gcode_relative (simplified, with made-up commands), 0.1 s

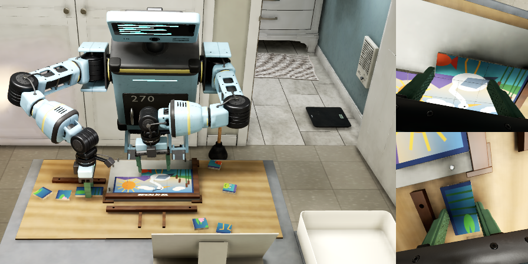R 503 -227 24, 0 0 -100, 100 0 0, 47. L 421 1 59, 1 8 -100, 1 100 8, 93. Base. Camera 1920 44 1173, -84 6 -54, 5 100 4

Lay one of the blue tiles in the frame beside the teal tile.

T1 G91 G1 X-0.2 Y-0.3 Z7.1 A0.0 B0.0 C0.0 S42.1
T2 G91 G1 X12.4 Y10.3 Z5.3 A-0.5 B-0.5 C-0.9 S63.0
